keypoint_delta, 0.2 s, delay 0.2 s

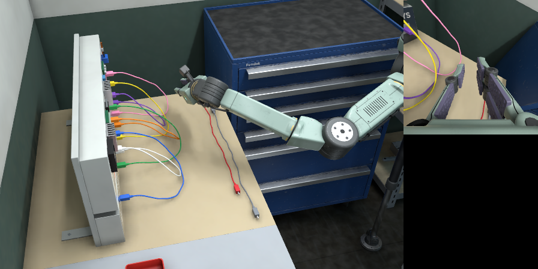R -86 795 1252, -40 44 80, 77 -31 56, 23. Base. Camera 914, -2 62 78, 100 3 0

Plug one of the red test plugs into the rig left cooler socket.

R499538559556501530567500508
